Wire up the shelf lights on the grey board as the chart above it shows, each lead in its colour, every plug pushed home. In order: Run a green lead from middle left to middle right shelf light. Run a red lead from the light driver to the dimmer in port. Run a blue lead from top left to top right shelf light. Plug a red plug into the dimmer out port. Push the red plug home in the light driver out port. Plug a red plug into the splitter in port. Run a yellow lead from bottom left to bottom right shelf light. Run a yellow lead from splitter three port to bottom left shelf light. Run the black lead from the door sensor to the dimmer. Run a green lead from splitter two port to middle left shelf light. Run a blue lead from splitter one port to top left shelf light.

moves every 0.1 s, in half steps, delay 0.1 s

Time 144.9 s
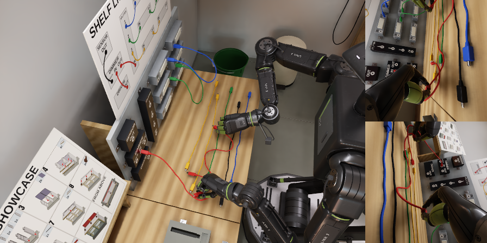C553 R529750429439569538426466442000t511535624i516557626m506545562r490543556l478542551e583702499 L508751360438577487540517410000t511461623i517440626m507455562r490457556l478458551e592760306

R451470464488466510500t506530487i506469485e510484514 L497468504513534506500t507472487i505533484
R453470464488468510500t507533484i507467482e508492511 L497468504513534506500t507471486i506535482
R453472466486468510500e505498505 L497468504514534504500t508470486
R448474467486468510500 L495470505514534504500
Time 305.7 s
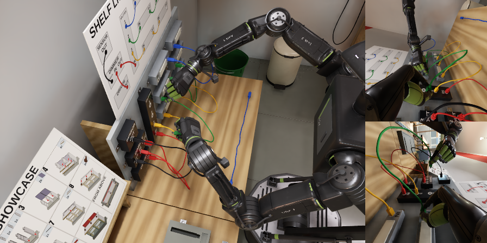C553 R478714443424564491490475404002t517534623i516559626m506545562r490543556l478542550e583664492 L491707396442572538475529408001t515465624i516443625m507455562r490457555l478458550e547736336

Rt500493500i499509499m500500502r500499501l500499501
Rt499490501i499511499m500497504r500498504l501497503
Rt498493501i499507500m500500505l500499504
Rt498497501i500502500m500498505r500499507l501498504
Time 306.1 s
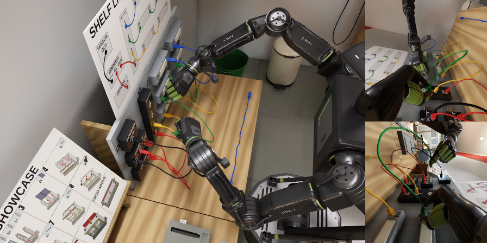C553 R478714443424564491490475404015t517525624i515569625m507543566r490541559l478540553e584664492 L491707396442572538475529408001t515465624i516443625m507455562r490457555l478458550e547736336

R504496501m500500506l500499505
R510492500t499501500m500498504l500500503
R521484497m500500502r500500502l500500503 L502498500
R533476497498500500500m500500502r500500502 L502498502
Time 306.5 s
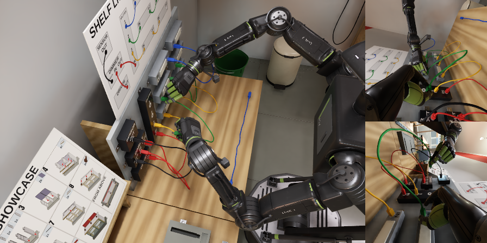C553 R479714443424564491490475404015t515526625i515568625m507542571r490541564l478540557e584664493 L491707396442572538475529408001t515465624i516443625m507455562r490457555l478458550e547736336

R545470499495502503500t500502500i500499500m500501503l501499502 L499500508502500500500
R558464505491506509500t500511497i501490497m500501502r499500500l501500500 L489504518506498501500
R567460513484510512500t500503500i500496500m500501502r500500501l500500501 L480508535508498503500
R568456521479512515500t500512497i501489497m500501500r500500499l500500499 L473508556503498507500
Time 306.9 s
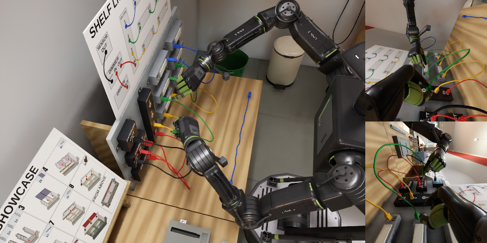C553 R492705444420559490487468406005t515532623i516562624m507543573r490541566l479539559e597663505 L488708401441570540476532408001t515465624i516443625m507455562r490457555l478458550e548737339

R561456526479514519500t499497501i499503501m500501501r500500501l500500501 L465506567498498510500
R546462528483514518500t500505499i500495499r500500499l501500500 L463502567494500509500t503484495i503516494e483472532
R529472523488510512500t500495502i499504502r500500501l500500501 L467498555491500507500t503480493i504520492m500500501e479462517
R515482510493506507500t501506499i501495499m500500499r500500499l500500499 L475496530t503477491i504523490e484470510
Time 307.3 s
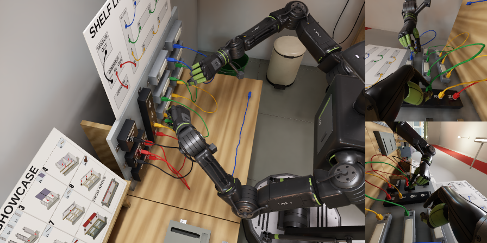C553 R501697450413548491483454413003t515534623i516560624m507544574r490541566l479539559e609676518 L480709415438569537474527407001t516465624i518443626m507455562r490457555l478458550e544732345

Rt500496501i500503501m499500500r500500501l500500501 L484496510t504475489i503526487
R503496496
Ri499504501l500500501 L500496498500500502500t507484494i500518492m500500499
Lt507487496i502513495
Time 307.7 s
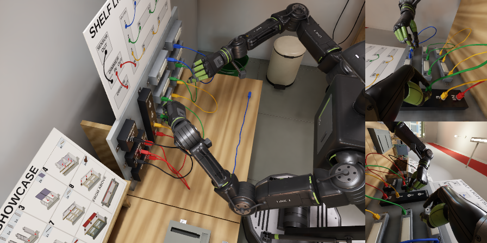C553 R502696450412547492483453414007t515531624i516562625m506544574r490541567l479539560e610677518 L477709416437569536474526407001t514465624i516443625m507455563r490457555l478458550e544730346

hold
Lt503486495i501513495
hold
R501498494 L501498496
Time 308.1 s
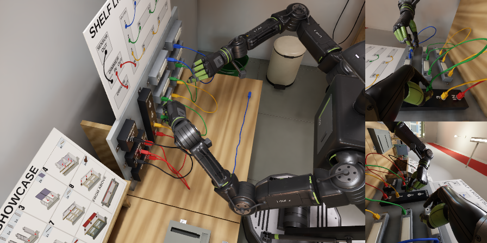C553 R502696450412547492483452414008t515530624i515562625m506544574r490541567l478539560e610677518 L477709416437568536474526407001t517465624i516443625m507455562r490457555l478458550e544730346

hold
hold
hold
L498498498500502500500
L494498499500504500500
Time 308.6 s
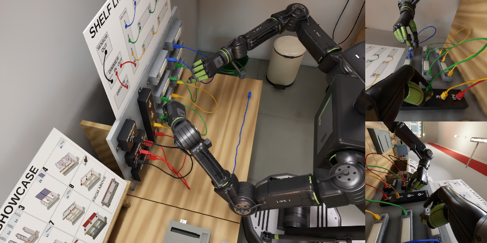C553 R502696450412547492483452414008t515530624i515562625m506544574r490541567l478539560e609677518 L477709416437568536474526407001t517465624i516443625m507455562r490457555l478458550e543729346

L488498500502504502500
L484496501502506502500e491484494
L484496501t500486495m500500501e489480490
L488498500500502502500e493486493
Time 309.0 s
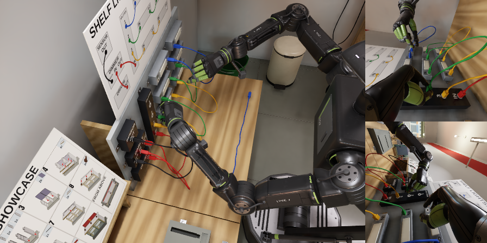C553 R502696450412547492483452414008t515530624i515562625m506544574r490541567l478539560e610677518 L474709417438568539471526408001t517465624i516443625m507455562r490457555l478458550e542726345

L492498501e496490497
L494498501
L496498501502502500500
L496498501
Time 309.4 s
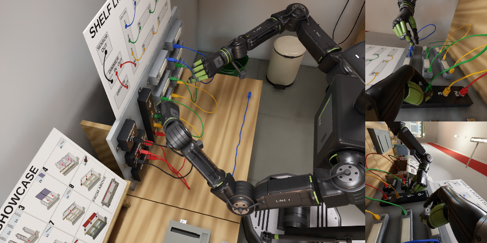C553 R502696450412547492483452414008t515530624i515562625m506544574r490541567l478539560e609677518 L471709417437567540470526408001t516465624i516443625m507455563r490457555l478458550e541725345

L494496499500504502500
L492498497500506502500t501484494i503517493
L492500497t501480493i503520492
L492500499500502500500t501477491i504523490
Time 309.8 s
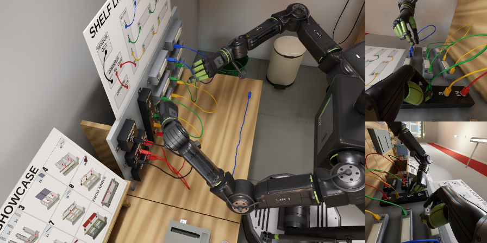C553 R502696450412547492483452414008t515530624i515562625m506544574r490541567l478539560e610677518 L471709417438567542466526409001t517465624i516443625m507455563r490457555l478458550e541724345

Lt502475489i505526488
Lt502472487i506529485
Lt502471486i505530484
hold
